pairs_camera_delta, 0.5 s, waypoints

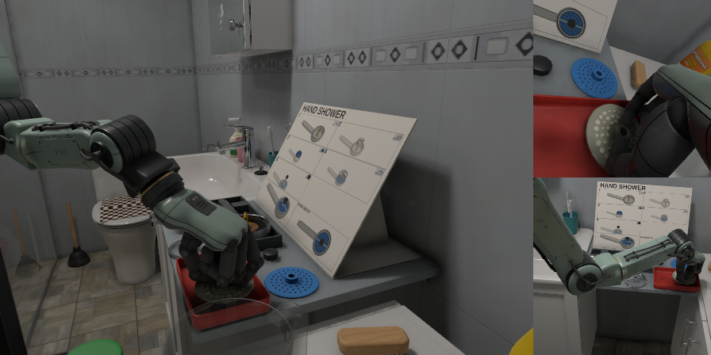R -65 169 558, 7 96 27, 96 1 -28, 7, tips 23 37 128, 24 72 131, 8 54 76, -13 52 67. Base. Camera 342, -2 -96 -28

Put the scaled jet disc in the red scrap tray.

position x=+1 y=+18 z=+5 rotation rx=+0.0 ry=+0.1 rz=-0.1 grip=-7 thumb thumb_x=+0 thumb_y=+4 thumb_z=-2 index index_x=+1 index_y=-5 index_z=-3 middle middle_x=+0 middle_y=+0 middle_z=+0 ring ring_x=+0 ring_y=+0 ring_z=+0 | base forward=+0 left=+0 turn_left=+0.0
